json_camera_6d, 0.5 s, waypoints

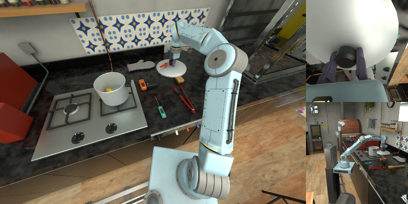R 136 -253 686, 1 61 79, 34 74 -58, 39. Base. Head 8 52. Camera 1566, 0 -62 -79
{"arm": {"position": [0.136, -0.253, 0.686], "rotation": [0.941, -0.274, 0.198, 0.338, 0.741, -0.580], "gripper": 0.039}, "base": [0.000, 0.000, 0.000], "head": [0.140, 0.909]}

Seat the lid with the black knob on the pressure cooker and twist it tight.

{"arm": {"position": [0.137, -0.253, 0.686], "rotation": [0.942, -0.272, 0.198, 0.336, 0.743, -0.579], "gripper": 0.022}, "base": [-0.060, 0.124, 0.227], "head": [0.141, 0.908]}
